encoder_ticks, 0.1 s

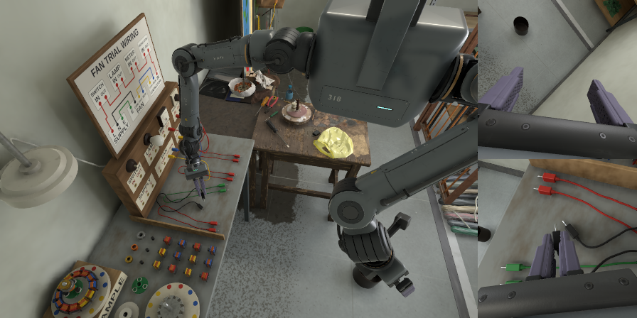R joints 2 81 -79 84 20 24 -124, 253 -499 64, 50 44 -75, 64 -77 -3, 12. L joints 120 -5 -140 89 -75 41 123, 457 152 387, -22 48 -85, 67 71 22, 94. Torso joints 607. Camera 771 -65 1040, -59 -28 -76, -39 92 -4
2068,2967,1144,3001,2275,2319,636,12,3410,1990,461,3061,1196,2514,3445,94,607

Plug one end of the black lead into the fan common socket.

2031,3041,1148,3135,2309,2140,774,0,3411,1990,461,3061,1196,2514,3445,94,607
